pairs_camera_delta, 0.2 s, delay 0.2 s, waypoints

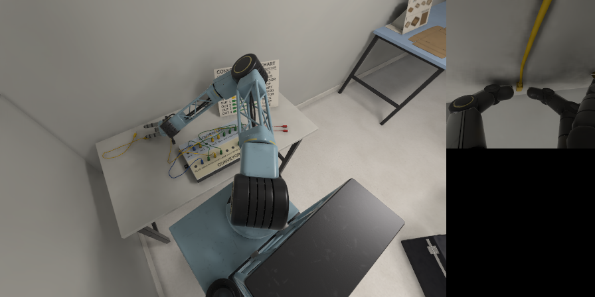R -358 -138 1215, -34 -11 93, -92 25 -30, 23, tips 0 -25 157, 30 130 152, 0 22 160, -30 124 157. Base. Head -37 58. Camera 969, 0 -53 -85

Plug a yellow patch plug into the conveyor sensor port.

position x=+1 y=-8 z=-10 rotation rx=-5.4 ry=+3.7 rz=-2.1 grip=-1 thumb thumb_x=+0 thumb_y=+0 thumb_z=+0 index index_x=+0 index_y=-15 index_z=+13 middle middle_x=+0 middle_y=-1 middle_z=+0 ring ring_x=+0 ring_y=+1 ring_z=-1 | base forward=+0 left=+0 turn_left=+0.0
